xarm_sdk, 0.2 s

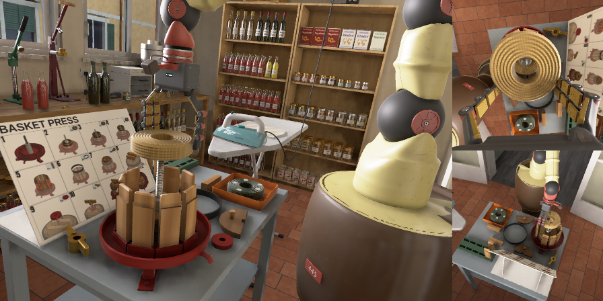R 513 -200 270, 0 -1 -100, 65 -76 1, 121. Base. Camera 644 467 460, -36 -89 -29, -93 34 11
arm.set_servo_cartesian([513.0, -200.3, 269.6, 179.6, 0.6, 40.4])
arm.set_gripper_position(781)
base.move(0.0, 0.0, 0.0)

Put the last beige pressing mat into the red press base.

arm.set_servo_cartesian([516.2, -189.9, 235.1, 179.8, 0.1, 38.6])
arm.set_gripper_position(722)
base.move(0.0, -0.1, 0.0)
